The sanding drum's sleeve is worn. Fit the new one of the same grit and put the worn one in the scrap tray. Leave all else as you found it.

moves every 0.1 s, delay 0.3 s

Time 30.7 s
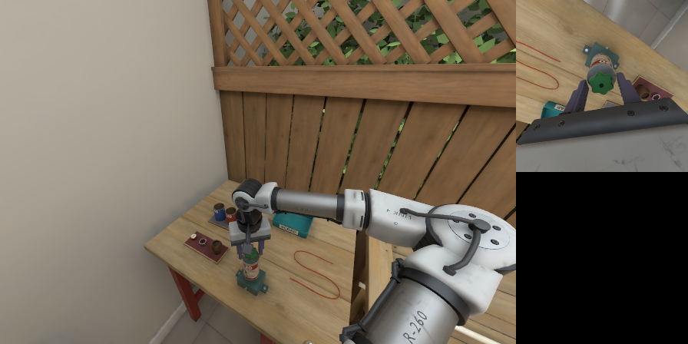C530 R496625333500600500401500489053e575556291

R500500500500557500500e502502500
R500500500500551500500e501504501
R500500500500542501500
R500500501500525500500
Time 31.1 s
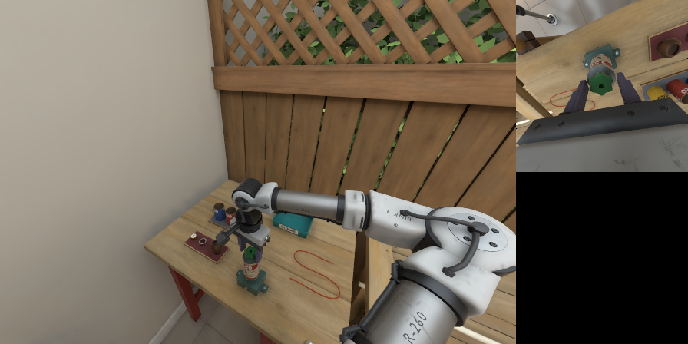C530 R496625333500600500426500567053e575555290

R500500500
R500500500500501500500
hold
R500499500500500500472
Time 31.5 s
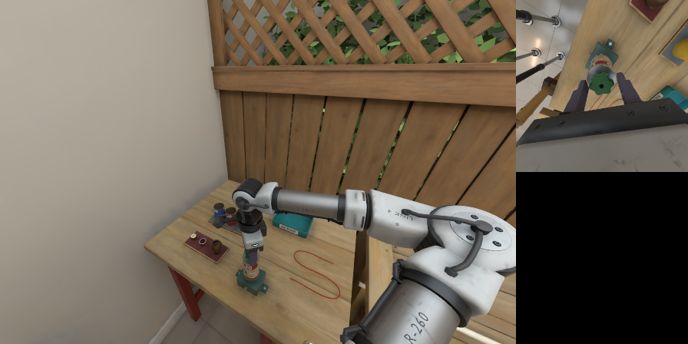C530 R496625333500600500474500597053e575555290

hold
R500500500
hold
hold
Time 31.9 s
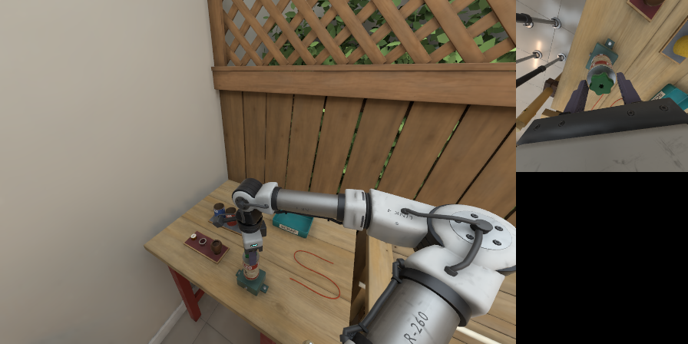C530 R496624333500600500478500597053e575554290

hold
R500500501500497500500
R500500501500484500500
R500499501500468500500
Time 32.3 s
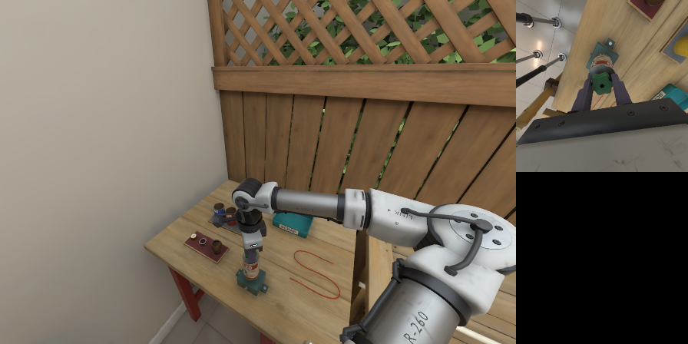C530 R496624333500600500478500597035e575554290

R500499501500454500500e505518504
R500498501500445500500
R500498501500442500500
R500497501500441500500
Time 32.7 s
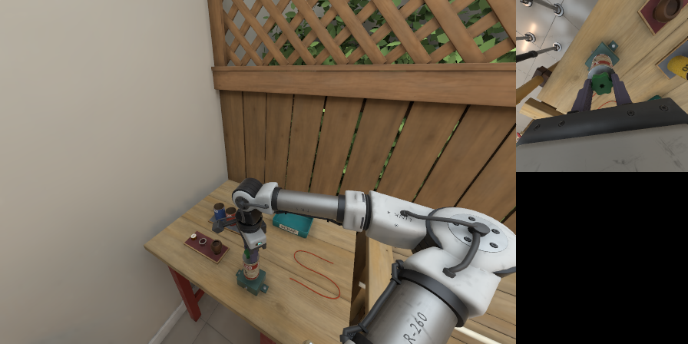C530 R496624333500600500449500586035e575556291

R500497501500441500500
R500497501500441500500
R499497501500441500500e501517505
R499497501500441500500
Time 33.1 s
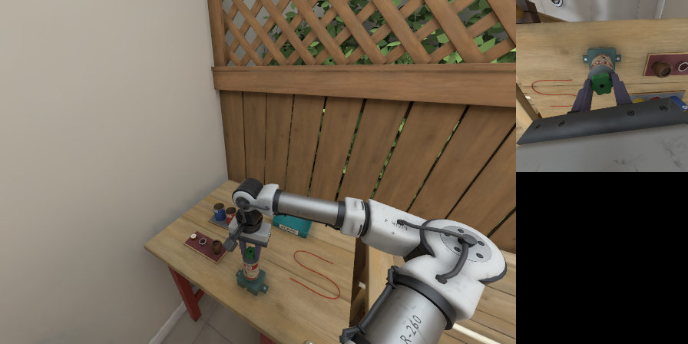C530 R496624333500600500402500520035e577564292

R499497501500441500500
R499497501501441500500
R499497501501441500500
R499497501500441500500e500516504
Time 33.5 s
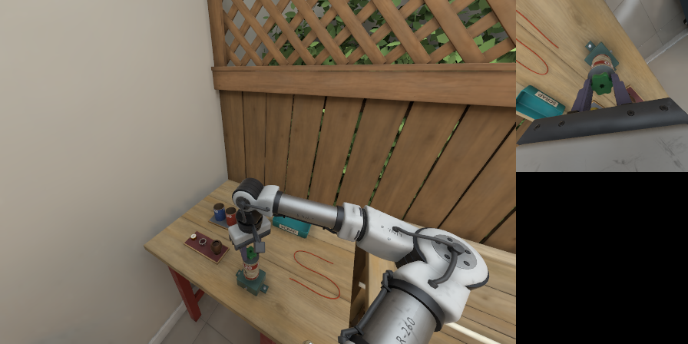C530 R496624333500600500420500440035e577571294

R499497501500441500500
R499497501501441500500e500498500
R499497501501441501500e500492498
R499497501500441500500
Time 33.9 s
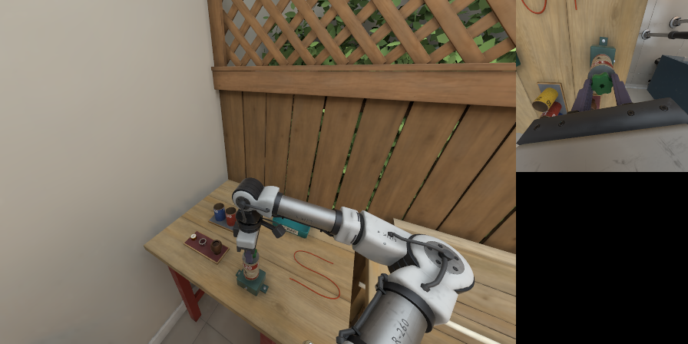C530 R496624333500600500492500400035e577577295

R499497500500442500500
R499497500500442501500e500495499
R499497500500442501500
R499497500500442501500
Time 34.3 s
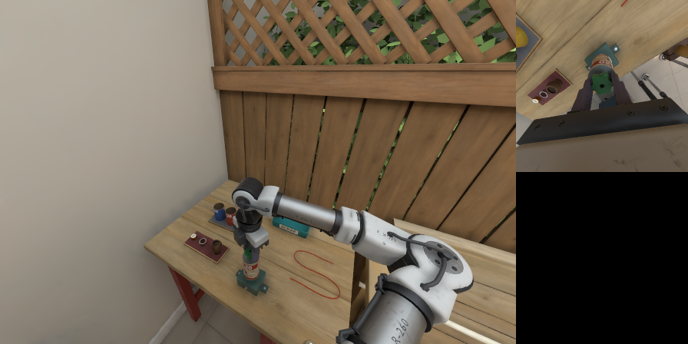C530 R496624333500600500569500428035e577577295

R499497500500441500500
R499497500500442500500e499493500
R499497500500449501500e501488497
R500497500500458500500
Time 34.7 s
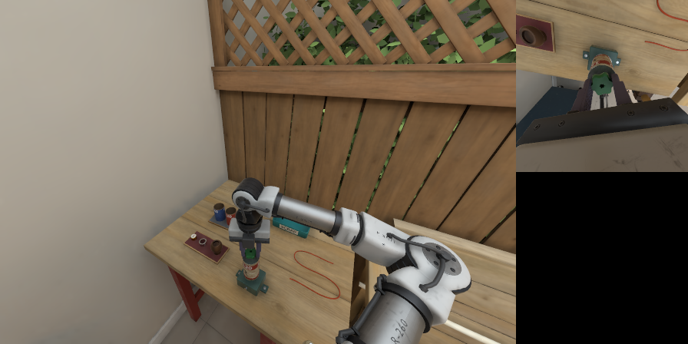C530 R496624333500600500600500503035e577578295

R500497500500475500500
hold
hold
hold
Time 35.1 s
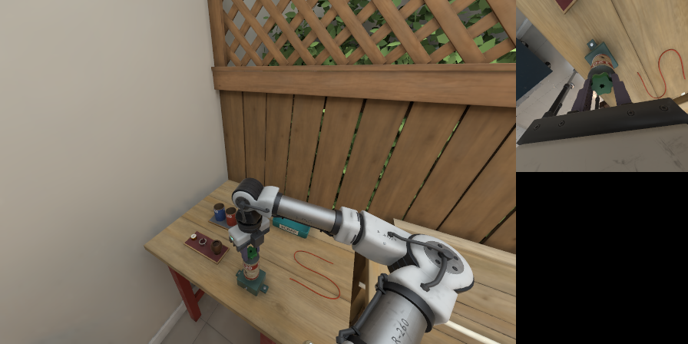C530 R496624333500600500575500566035e577577295

R500497500500500500518
hold
hold
hold
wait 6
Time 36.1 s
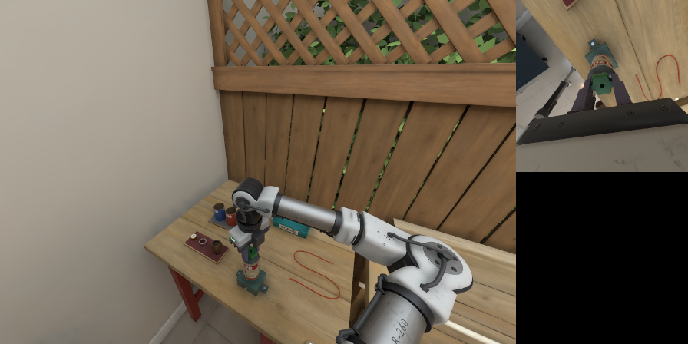C530 R496624333500600500573500568039e577578295

R500501500500508500500
R500502500500524500500
R500502500500540500500
R500501500500551501500
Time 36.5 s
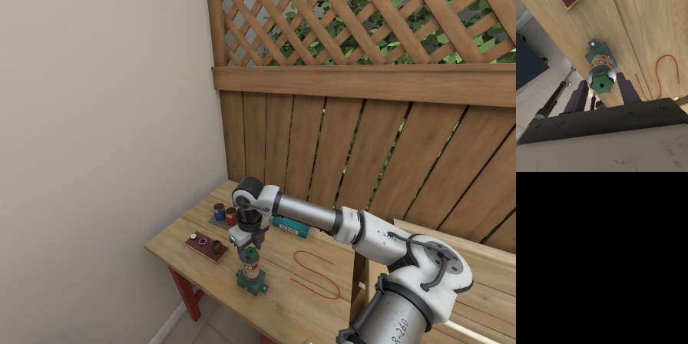C530 R496624333500600500574500567053e577577295

R500501500500556501500
R500501500500558500500
R500501500500558500500
R499500500500558501500
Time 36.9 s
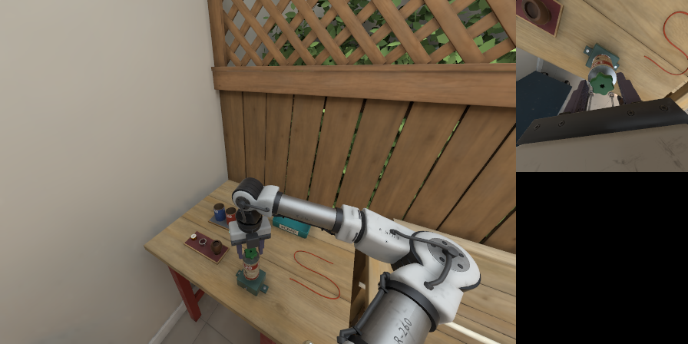C530 R496624333500600501599500513053e577574295

R500500500500558501500
R500500500500558500500
R500500500500558500500
R500499500500558500500
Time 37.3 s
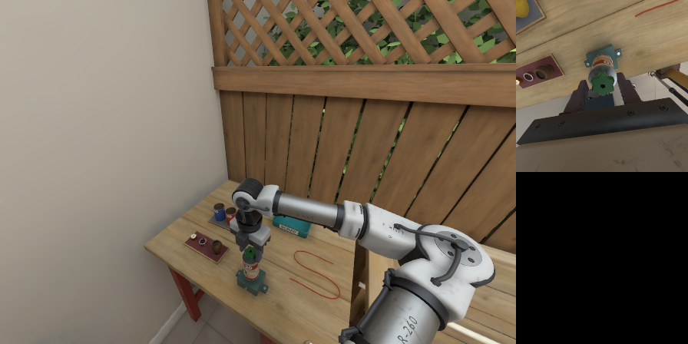C530 R496625333500600501582500443053e577568293

R500499500500558501500
R500500500500558501500
R500500500500558500500e498488497
R500500500500558500500e499496499
